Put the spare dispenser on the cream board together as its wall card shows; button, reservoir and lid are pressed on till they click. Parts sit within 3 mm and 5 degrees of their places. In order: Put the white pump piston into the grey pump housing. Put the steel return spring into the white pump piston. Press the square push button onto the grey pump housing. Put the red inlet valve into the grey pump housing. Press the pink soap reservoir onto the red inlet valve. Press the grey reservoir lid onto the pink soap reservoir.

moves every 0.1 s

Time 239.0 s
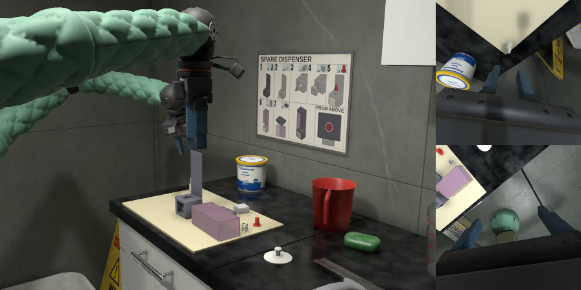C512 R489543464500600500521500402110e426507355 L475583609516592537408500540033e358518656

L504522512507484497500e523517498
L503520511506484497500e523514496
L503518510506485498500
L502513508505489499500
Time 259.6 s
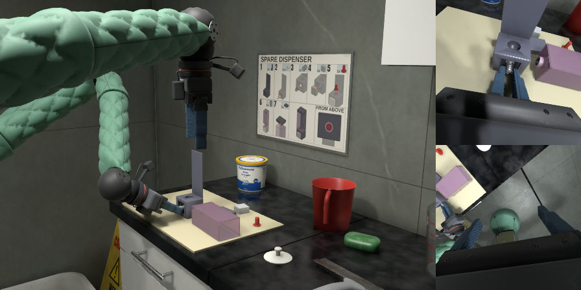C512 R489543463500600500521500402110e425507355 L472610549571550549557500418014e399512621

hold
L499499501
hold
hold
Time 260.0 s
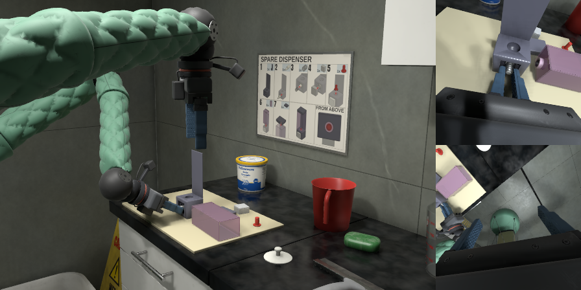C512 R489543463500600500521500402110e425507355 L473610550571550549556500417014e399512621

hold
hold
L499499500500500500510
L499499500500500500507
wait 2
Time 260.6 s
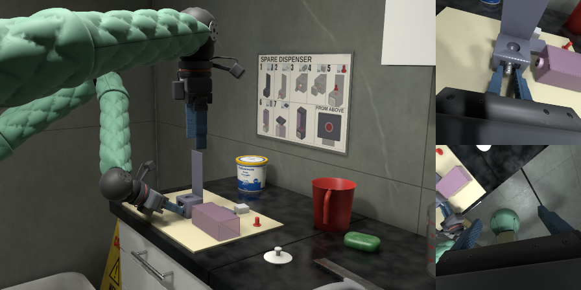C512 R489543463500600500521500402110e425507355 L473610550571550549556500417021e399512621

hold
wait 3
L491488496e498494496
L486478491499500501503e493488496
L493473487496501505500e490489501
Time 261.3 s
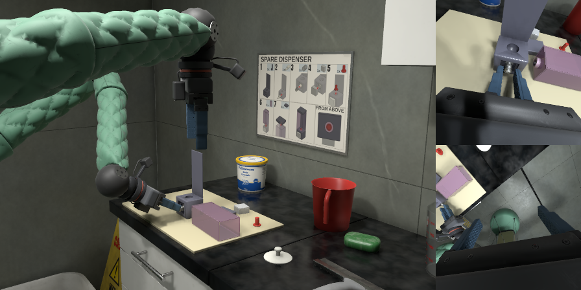C512 R490543463500600500521500402110e425507355 L470606548571551549556500417024e397508621

L506475488493501510503e490494507
L516478490490501514500e491499509
L520482491489502516504
L522482491489502516500
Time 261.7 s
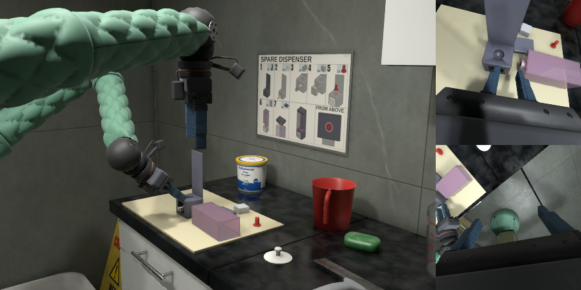C512 R489543463500600500521500402110e426507355 L475597543561569540555500416031e392506624

L521482492490502516504
L521482492490502516500
L521482492489502516504
L521482494489502516500
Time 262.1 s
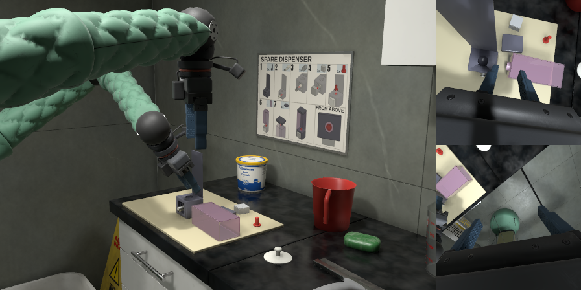C512 R489543463500600500521500402110e425507355 L485590539543586527552501415039e393509625

L522483496490502516505e514513496
L522486499490502516500e517515494
L523486501490502516506
L523488506490502516500
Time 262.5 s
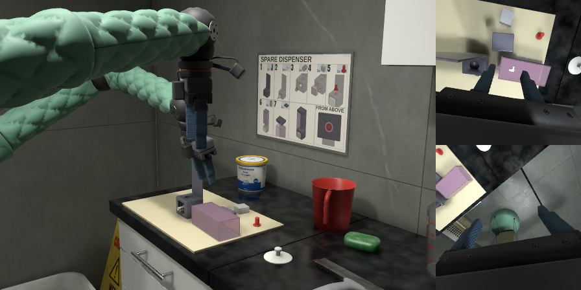C512 R489543463500600500521500402110e425507355 L495584538521597512550500413050e398514624

L523492510491502516504
L522499514491502516500
L520506516491503516500
L518512519491503516500
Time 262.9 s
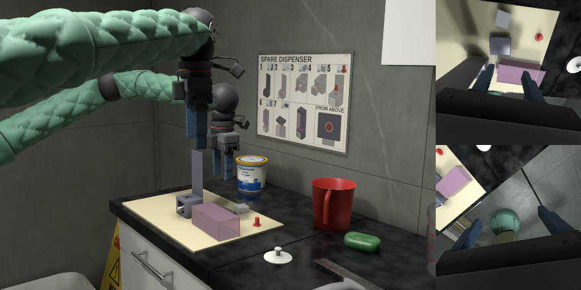C512 R489543463500600500521500402110e425507355 L505584543497600499546500411054e406523622

L517516521491502516503
L516521522491502517500
L515523522492503517500
L514525523492503516500
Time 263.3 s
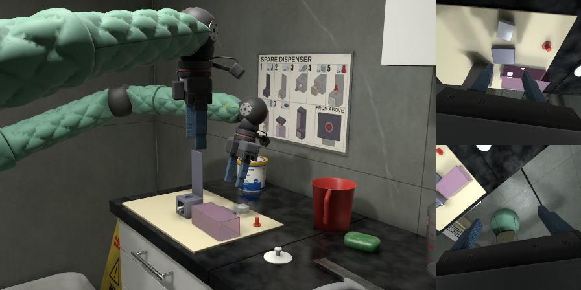C512 R489543463500600500521500402110e425507355 L512592552472595487543500410057e415537619

L512523521493502514500
L509519517495502512500
L506513512497502508500
L502506506498501504500
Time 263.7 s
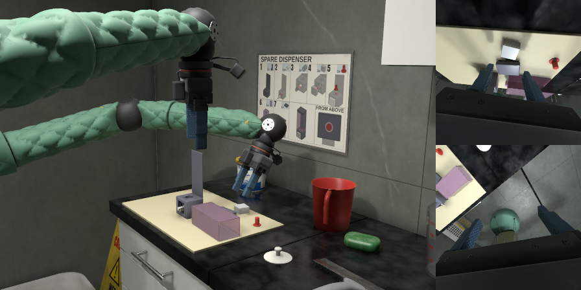C512 R490543463500600500521500402110e425507355 L517601559455587480540500408057e422547614

hold
L498498501
hold
L499501501
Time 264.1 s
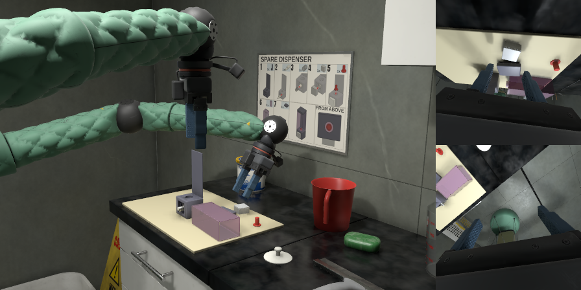C512 R489543463500600500521500402110e425507355 L517601559454586479540500408057e422548613

L499511501501500500500
L499521502e508513492
L499524502
L499520501500501499500
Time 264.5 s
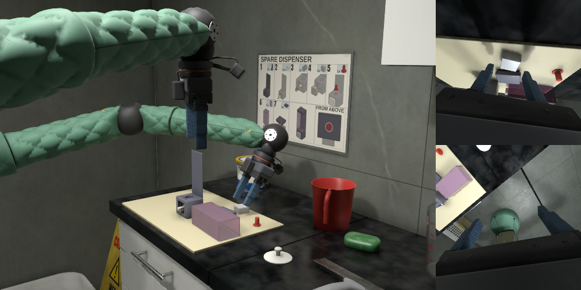C512 R489543463500600500521500402110e425507355 L517608560454586480540501408057e423550613

L498511500
L498502501
hold
L499499501
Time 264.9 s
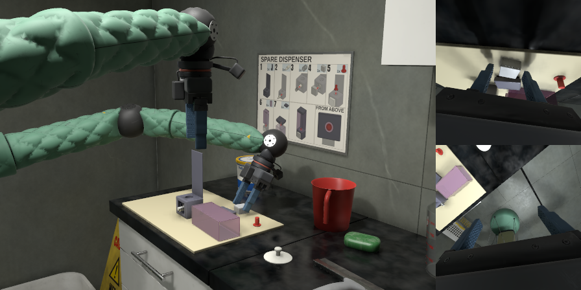C512 R489543463500600500521500402110e425507355 L517612560454587481539500408057e423552614

L499499501500500500468
hold
hold
hold
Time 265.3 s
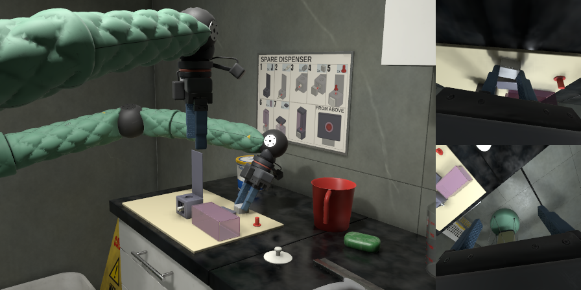C512 R489543463500600500521500402110e425507355 L518612560454587481539500408034e423552614

R499499503500500500478 L498496500
R505506512500501501500 L498485499500499499500
R512513523500502501460 L496473497501499497500
R518519533499502503461 L490466490503499492500
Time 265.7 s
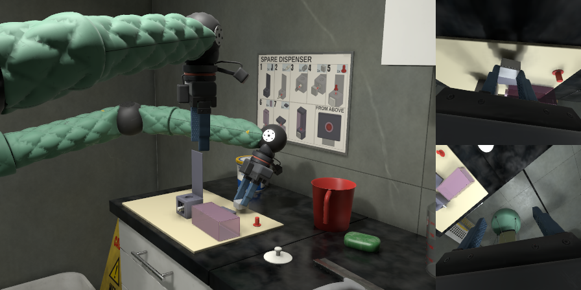C512 R492546467499600500520500402080e429507359 L517607559456588481540500408034e422549615

R522521539499502505465e531502548 L482465482506498488500
R525520541498502507500 L478464476507498485500
R525517539498502508487 L477465475507498483500
R527518540499502509500 L477465475507497483500e482467505
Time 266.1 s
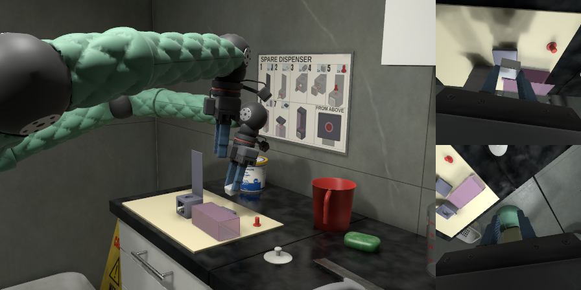C512 R502554482490599498517500401035e440508379 L510594551473595488542501409034e413534621

R527518539499502510489 L478469478508497484500
R527518540498502511500e532520565 L478472479508497483500
R525518540498501510492e529522566 L477479483508498483500
R518520543499501510500e526525566 L476484487508498483500
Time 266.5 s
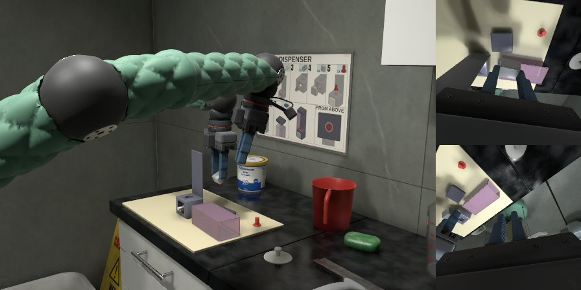C512 R515563501473596496514500401013e452514402 L500582541501600501546500411034e403519623

R511523545499501511496 L475490489509498484500
R503525544499502510500 L476496493509498484500
R496529544499502509500 L475501495509498484500
R490529542499501508500e513530550 L475506498509498484500
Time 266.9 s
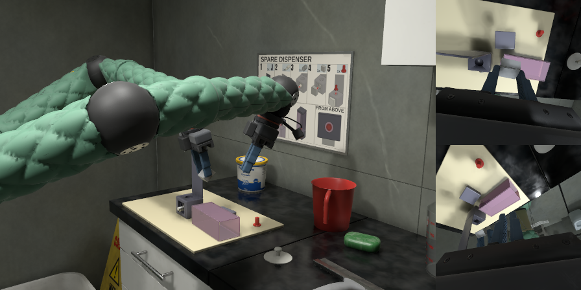C512 R518574520458591495512500401008e459525424 L490580538525596514549500413034e394510626

R485529541499501508492e510528548 L474510500509498484500
R482529539499502507500e508529542 L475515502509499484500
R478532539499502507500e508532540 L475518504510498484500
R477530537500501507500e506530536 L477520505510498484500
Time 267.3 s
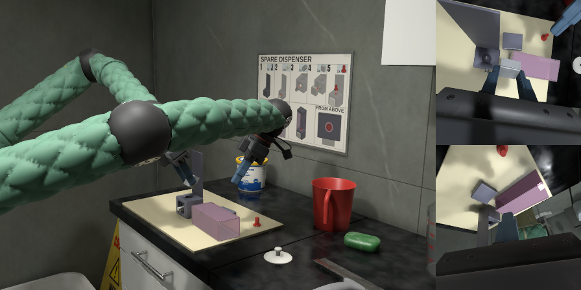C512 R511587537448585494510499400000e462533439 L480587539546585527551500414034e388505626

R474530536500501506500e505529534 L478522505510498484500
R472530535500501506500e504530532 L479526506510498484500
R472529533500501505500e503529530 L481527507510497484500
R472528531500501505500e502527529 L484530508510497485500
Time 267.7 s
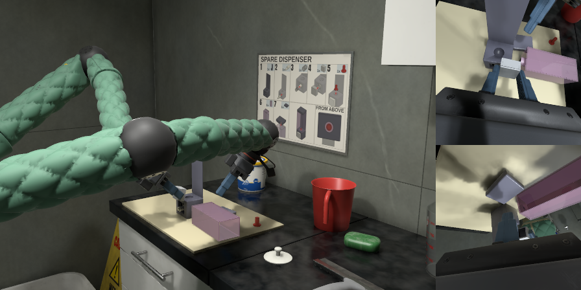C512 R500601553440580494509500400000e463542449 L471598543563567539554499416034e391503623

R474525528500501504500e501525528 L487531509510497487500
R479520522500501503500e500522524 L491526508508498489500
R485514516500501503500e499519520 L494519506506499492500
R492505507 L497509502503499496500
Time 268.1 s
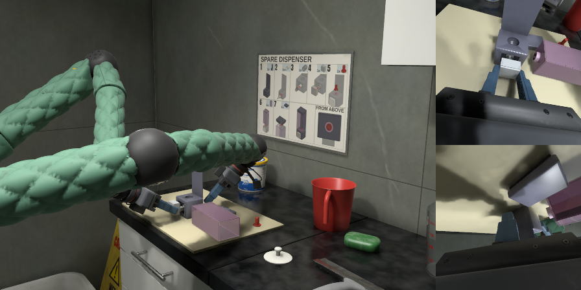C512 R491610563436577495508499400000e463548456 L468609546571551548556500417034e399507617

L498502499
hold
hold
R499499499
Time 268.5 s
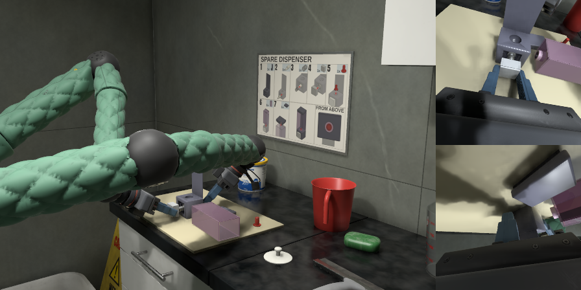C512 R490610564436576495507500400000e463548457 L467610546572550549556500417034e400508617

hold
R498498498
L500499498
hold
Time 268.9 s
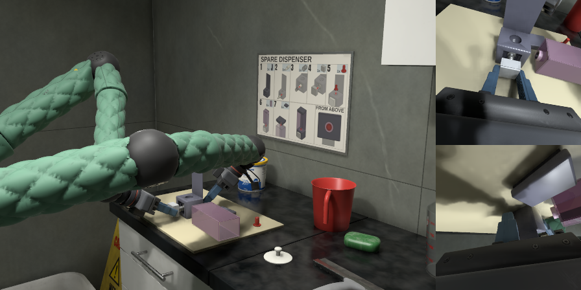C512 R490610564436576495508500400000e463548457 L468610546572550549556500417034e400508617

hold
hold
R496499495 L503498502
R492499491501500499500 L507497505
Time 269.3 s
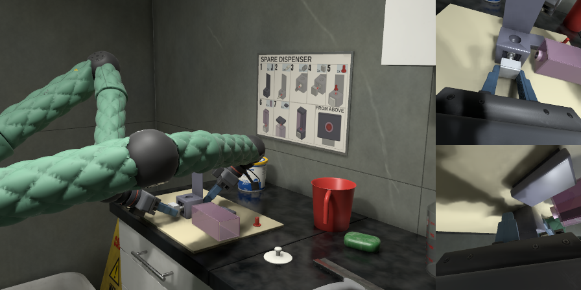C512 R490610563436576495508500400000e464548456 L468610547572550549556500417034e400508617

R493498492 L508497505
R495498495 L506498503
R497499498 L504498502e503510505
L504498502e504515509
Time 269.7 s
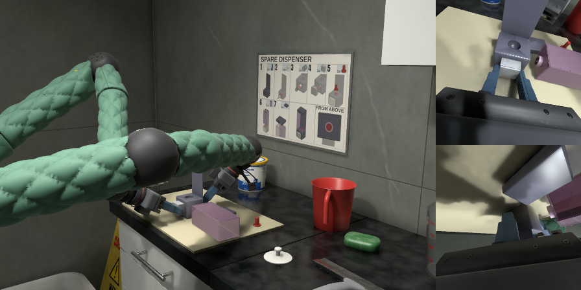C512 R488610561436577495508500400000e464547452 L471610549572550549556500417034e399509619

L503499502e504519511
L503499502e504519511
L504498502e503514507
L504498502
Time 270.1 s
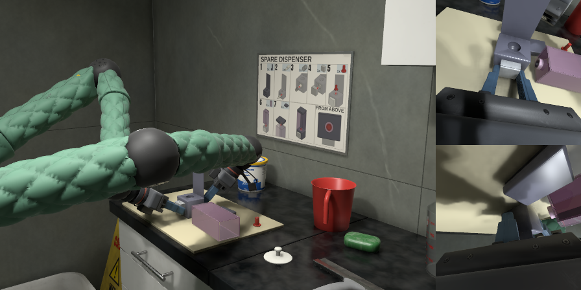C512 R488610561436577496507500400000e464547452 L473610550572550549556500417034e399514623

hold
hold
hold
L500499500
L499499499501500500514
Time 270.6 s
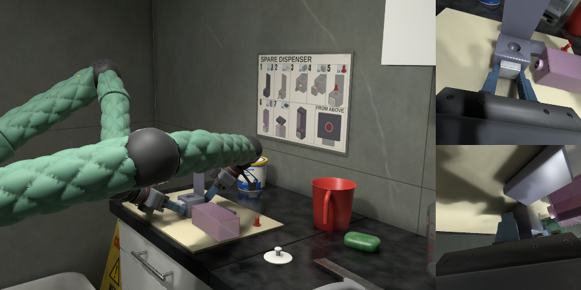C512 R488610561437577496507501400000e464547452 L473610550572550549556500417034e399514623

hold
hold
R498498498
hold
hold
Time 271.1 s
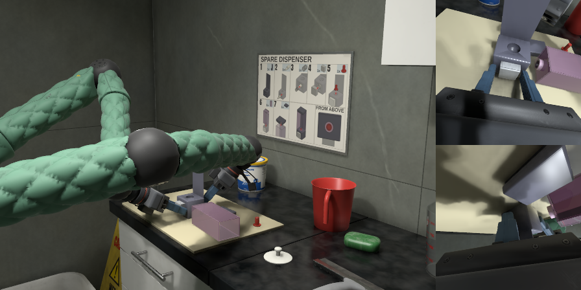C512 R488610561436577496507500400000e464547452 L473610550572550549556500417048e399514623

R510490500 L493489495
R521483501500500498510 L486480491
R527484494501500491507 L485477495498504502500
R528489485501501484510e497486497 L488479503496509506500e470495526
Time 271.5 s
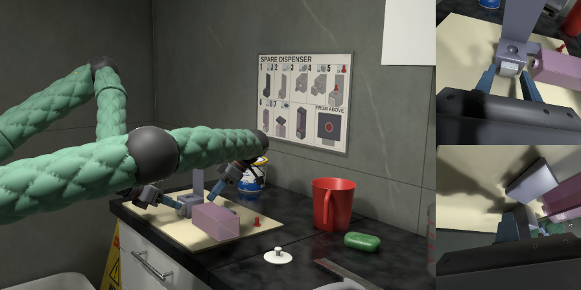C512 R495606561440580496507501400002e463545454 L469604548572551547554500416048e396511625

R529492478501501480500e497480488 L491482512495512508500e460499537
R528493478501500480510e496481485 L494484516495513509500
R528494478502500480500e498484485 L496486522495514510500
R528494479502501480505e498485485 L496485526496514511500
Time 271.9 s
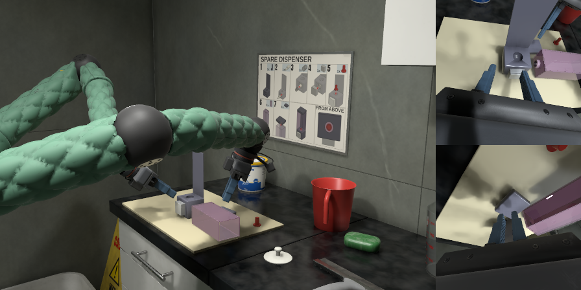C512 R507604552465594498507500400014e461534445 L466598555572563530538500408048e376511641

R527494478501501480500e496484484 L496481532496514511500
R523494480501501481506e496485485 L496479535497513511500e449525540
R521494480501501480500e495484485 L495478540497513512500e453539542
R518496482501500480505 L495479541498513512500e460542536
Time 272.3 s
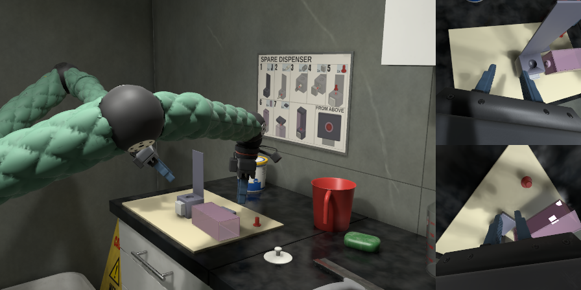C512 R518602544493600500505500400025e459524435 L465590570564576513519500402048e352520659

R516497482501500480500 L496478544498513512500e463533527
R514497484501500480503 L495477543499513512500e469522518
R513496483501501480500 L495476543500514513500e475515513
R510496486501501481500 L494478542501513512500e483512508
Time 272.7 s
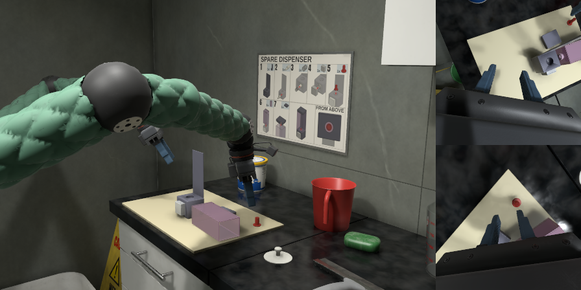C512 R525601538522598501505500400033e454515428 L463581589551586500500500400048e337531669

R510496488501501481500 L495480542501513512500e488509506
R508496490501500482500 L495482539501512511500e494507504
R506496492501500486500e497494500 L496485530501509508500e499503501
R503497494501500490500e502504500 L496489520502506505500
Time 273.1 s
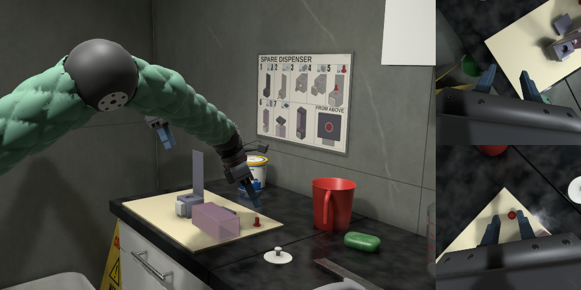C512 R528600534545589502504500400033e450507425 L461574606537593493483499401048e331534671

R502499496e504508502 L498493510502503503500
R500498498500500498500e504507505
hold
L499498498500500500500
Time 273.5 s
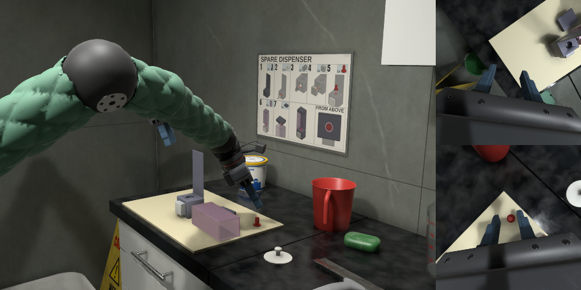C512 R529600533549587502504500400033e450507424 L461573609534594493480500402048e331534671

hold
hold
hold
R500498498
L499498498
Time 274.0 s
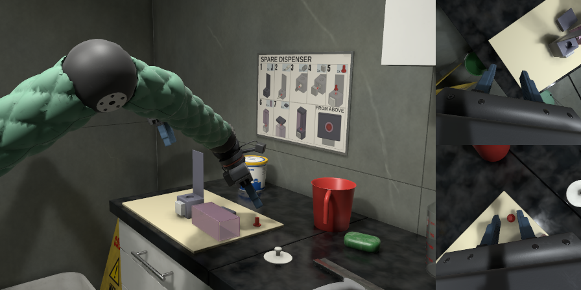C512 R529600533549587502504500400033e450507424 L461573609534594493480500402048e331534671

hold
hold
hold
R499510499500501499500
R498521499e514523506
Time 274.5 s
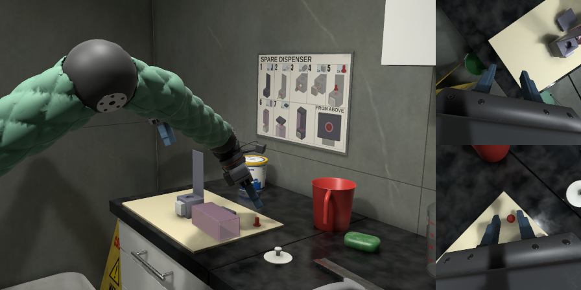C512 R529602533550587502503500400033e450508424 L461572608534594493480500402048e331534671

R498525500e518531501
R500521498e515527501
R500511498
hold
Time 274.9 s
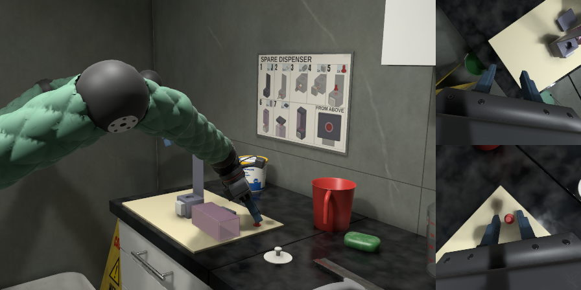C512 R529611533550587501503500400033e455515423 L461573608534594493480500402048e331534671

hold
L498498499
R499499499500500500475
hold
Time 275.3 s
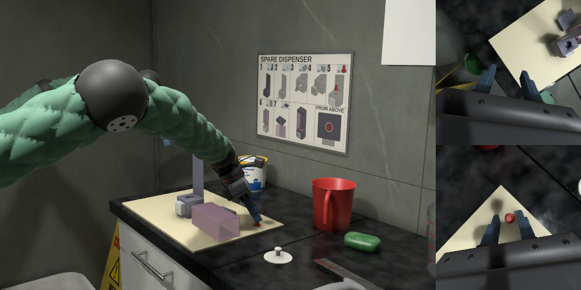C512 R529611533550587501503500400027e455515423 L461572608534594493480500402048e331534671

hold
hold
R499496498
R497485498
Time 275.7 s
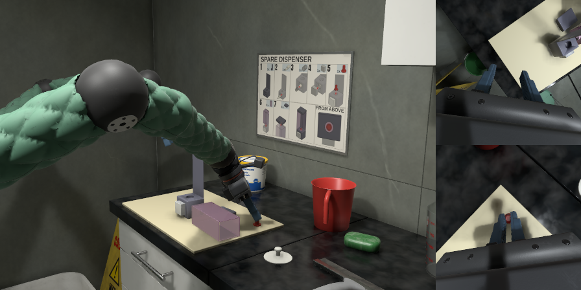C512 R529610533550587501503500400011e455515423 L461573608534594493480500402048e331534671

R493472497500498500500
R478466495500494501500
R463466492500491503500
R453470491500488503500e489486475
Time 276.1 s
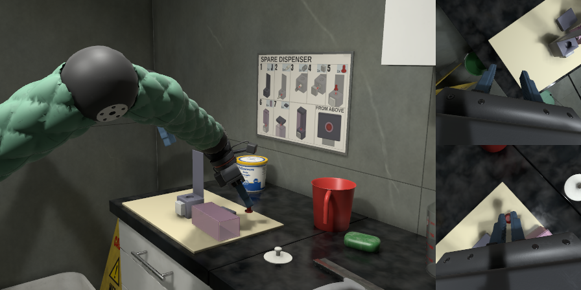C512 R520599532548587505510500401011e451509416 L461572608534594493480500402048e331534671

R449473493500485502500e489487475
R447480500500483502500e492492480
R448486509500482501500e496496489
R453494523500482500500e501500505
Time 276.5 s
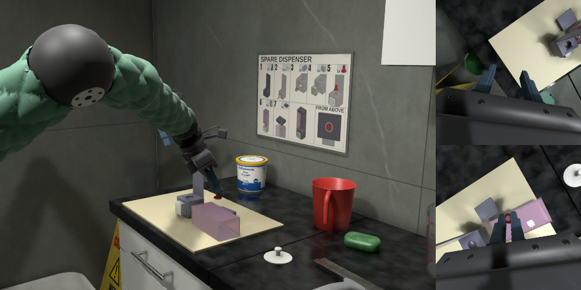C512 R499590532544588516534500406011e445503405 L461572608534594493480500402048e331534671

R459501535500484499500e505503522
R465507543501487499500e508506533
R471508543501489498500e509507535
R479507534501492499500e509508530
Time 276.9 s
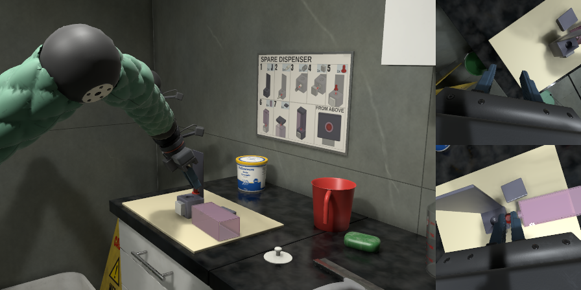C512 R484592549542587525552499415011e446502416 L461573609534594493480500402048e331534671

R486504522501494499500e507507522
R493501510
R497500502501499500500
hold
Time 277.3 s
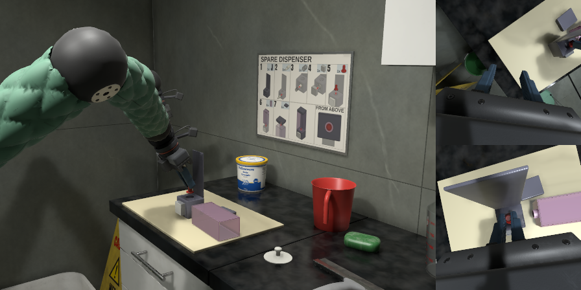C512 R481594555542587528556500417011e447503420 L461572608534594493480500402048e331533671

hold
hold
hold
R500503499
